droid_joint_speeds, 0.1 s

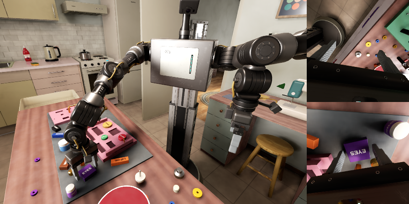R joints 83 -3 -135 27 -59 34 -128, 681 -185 874, 0 0 -100, 99 -16 0, 73. L joints 117 48 -115 121 -77 13 70, 451 330 1083, 0 0 -100, 100 0 0, 110. Torso joints 811. Base. Camera 947 266 1413, -80 -41 -43, -46 89 2

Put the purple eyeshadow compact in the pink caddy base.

[0.00, 0.01, 0.02, 0.02, -0.01, -0.02, 0.00, 0.53, 0.00, 0.00, 0.00, 0.01, 0.00, 0.00, 0.01, 0.00, 0.000, 0.000, 0.000, 0.00]
